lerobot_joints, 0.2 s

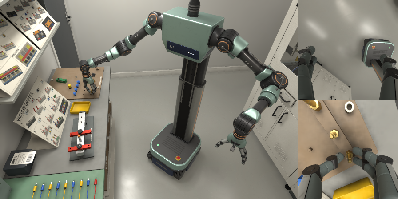R joints 22 40 46 -140 79 48, 451 -591 39, -1 4 -100, -26 97 4, 18, tips 0 -18 145, 12 17 146, -12 17 146. L joints -13 64 100 -118 81 -81, 378 502 138, 0 0 -100, 0 -100 0, 126, tips 0 75 145, 12 -74 147, -12 -74 147. Torso joints 880. Base. Camera 1121 532 1046, -59 -46 -66, -63 78 1
{"right_j1.pos": 22.1, "right_j2.pos": 40.4, "right_j3.pos": 46.3, "right_j4.pos": -140.2, "right_j5.pos": 79.0, "right_j6.pos": 47.5, "right_grip.pos": 14, "right_thumb_x.pos": 0.0, "right_thumb_y.pos": -17.9, "right_thumb_z.pos": 145.1, "right_index_x.pos": 11.5, "right_index_y.pos": 17.0, "right_index_z.pos": 146.4, "right_middle_x.pos": -11.5, "right_middle_y.pos": 16.9, "right_middle_z.pos": 146.5, "left_j1.pos": -13.4, "left_j2.pos": 63.9, "left_j3.pos": 100.1, "left_j4.pos": -117.8, "left_j5.pos": 81.2, "left_j6.pos": -80.8, "left_grip.pos": 100, "left_thumb_x.pos": 0.0, "left_thumb_y.pos": 75.1, "left_thumb_z.pos": 145.4, "left_index_x.pos": 11.5, "left_index_y.pos": -74.1, "left_index_z.pos": 146.5, "left_middle_x.pos": -11.5, "left_middle_y.pos": -74.1, "left_middle_z.pos": 146.5, "t1.pos": 880.4, "forward.pos": 0.0, "left.pos": 0.0, "turn_left.pos": 0.0}

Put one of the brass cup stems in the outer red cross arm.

{"right_j1.pos": 21.9, "right_j2.pos": 40.4, "right_j3.pos": 46.4, "right_j4.pos": -140.1, "right_j5.pos": 78.9, "right_j6.pos": 47.6, "right_grip.pos": 8, "right_thumb_x.pos": 0.0, "right_thumb_y.pos": -13.9, "right_thumb_z.pos": 145.1, "right_index_x.pos": 11.5, "right_index_y.pos": 12.0, "right_index_z.pos": 146.4, "right_middle_x.pos": -11.5, "right_middle_y.pos": 11.9, "right_middle_z.pos": 146.5, "left_j1.pos": -13.5, "left_j2.pos": 64.0, "left_j3.pos": 100.1, "left_j4.pos": -117.8, "left_j5.pos": 81.1, "left_j6.pos": -80.8, "left_grip.pos": 100, "left_thumb_x.pos": 0.0, "left_thumb_y.pos": 75.1, "left_thumb_z.pos": 145.4, "left_index_x.pos": 11.5, "left_index_y.pos": -74.1, "left_index_z.pos": 146.5, "left_middle_x.pos": -11.5, "left_middle_y.pos": -74.1, "left_middle_z.pos": 146.5, "t1.pos": 880.4, "forward.pos": 0.0, "left.pos": 0.0, "turn_left.pos": 0.0}
